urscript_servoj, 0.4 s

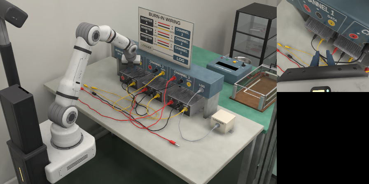R joints -8 28 97 23 34 -46, 677 138 198, 34 27 -90, 61 -79 -1, 22. Torso joints 478. Camera -623 -1156 1173, 61 59 -53, 69 -73 -1
servoj([-0.1430, 0.4926, 1.6945, 0.3979, 0.5956, -0.8022])
rq_move(203)
set_torso([0.478])

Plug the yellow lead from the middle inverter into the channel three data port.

servoj([-0.2220, 0.5227, 1.6999, 0.5070, 0.6386, -1.0962])
